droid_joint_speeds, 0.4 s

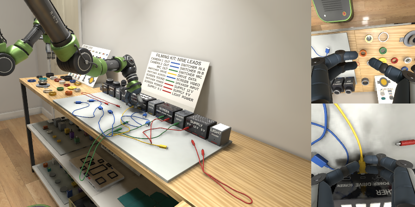R joints -19 28 60 -38 -96 -75, 616 -100 32, 4 3 -100, -6 100 3, 9, tips 0 -15 128, 12 10 131, -12 11 131. L joints 16 -3 138 -38 -109 -137, 371 370 230, 0 0 -100, 18 98 0, 20, tips 0 19 130, 12 -18 131, -12 -18 131. Torso joints 727. Base. Camera -92 -966 447, 67 66 -33, 72 -69 7

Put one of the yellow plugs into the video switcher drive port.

[0.01, 0.03, -0.06, 0.00, 0.03, 0.01, 1.00, 0.000, 0.000, 0.000, 0.000, 0.000, 0.000, 0.000, 0.000, 0.000, 0.00, 0.00, 0.00, 0.00, 0.00, 0.00, 0.84, 0.000, 0.000, 0.000, 0.000, 0.000, 0.000, 0.000, 0.000, 0.000, 0.000, 0.000, 0.000, 0.000]
